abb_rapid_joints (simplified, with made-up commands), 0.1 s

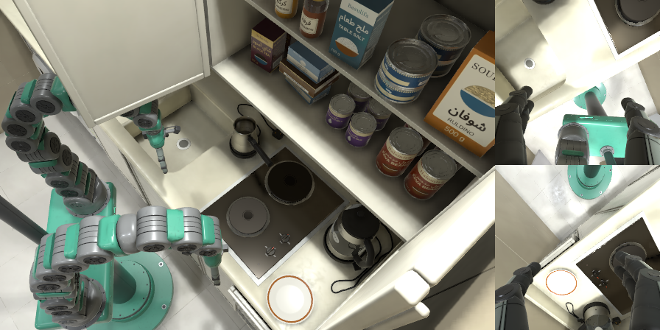R joints 1 6 -1 15 2 33 -89, 566 -211 257, 5 1 -100, 3 100 1, 111, tips 0 -65 146, 12 64 147, -12 64 147. L joints -4 -2 3 24 -6 30 95, 417 212 244, 6 0 -100, 1 -100 0, 126, tips 0 75 145, 12 -74 147, -12 -74 147. Camera 600 -548 1437, 8 49 -87, 99 -13 1
T_ROB_R: MoveAbsJ [1.3,5.6,-0.7,15.3,2.0,33.1,-88.7], v10, fine, tool0;
T_ROB_R: g_MoveTo 111.0;
T_ROB_R: Set_thumb [0.0,-64.6,146.0];
T_ROB_R: Set_index [11.5,63.5,147.1];
T_ROB_R: Set_middle [-11.5,63.5,147.1];
T_ROB_L: MoveAbsJ [-4.0,-2.3,2.6,23.8,-5.6,29.5,94.9], v10, fine, tool0;
T_ROB_L: g_MoveTo 126.1;
T_ROB_L: Set_thumb [0.0,75.2,145.4];
T_ROB_L: Set_index [11.5,-74.1,146.5];
T_ROB_L: Set_middle [-11.5,-74.1,146.5];

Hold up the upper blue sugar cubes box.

T_ROB_R: MoveAbsJ [1.3,5.0,-0.9,15.2,3.1,32.0,-85.0], v150, fine, tool0;
T_ROB_R: g_MoveTo 96.0;
T_ROB_R: Set_thumb [0.0,-57.6,146.0];
T_ROB_R: Set_index [11.5,52.5,147.1];
T_ROB_R: Set_middle [-11.5,52.5,147.1];
T_ROB_L: MoveAbsJ [-3.8,-3.7,2.0,25.7,-4.8,26.0,96.3], v80, fine, tool0;
